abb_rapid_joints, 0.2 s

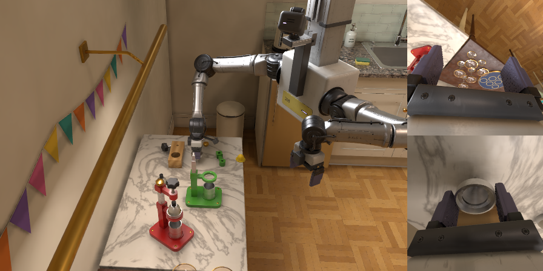R joints 81 49 -125 102 -107 51 -90, 446 -302 842, 0 0 -100, 49 87 0, 59. L joints -14 109 23 122 110 -87 38, 376 410 1227, 0 0 -100, 0 100 0, 94. Torso joints 427. Base. Camera 1107 1126 2057, -36 -74 -57, -90 44 0
T_ROB_R: MoveAbsJ [81.3,49.4,-125.1,101.7,-107.5,50.9,-90.3], vmax, fine, tool0;
T_ROB_R: g_MoveTo 59.3;
T_ROB_L: MoveAbsJ [-14.0,108.5,23.3,122.1,109.6,-87.5,37.7], vmax, fine, tool0;
T_ROB_L: g_MoveTo 94.0;
Set_torso [426.6];
Set_base [0.0,0.0,0.0];

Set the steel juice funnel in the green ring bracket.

T_ROB_R: MoveAbsJ [83.4,50.4,-124.6,104.1,-106.6,53.0,-90.1], vmax, fine, tool0;
T_ROB_R: g_MoveTo 49.4;
T_ROB_L: MoveAbsJ [-14.1,108.6,23.3,122.1,109.6,-87.4,37.7], vmax, fine, tool0;
Set_base [-0.1,-0.2,0.0];
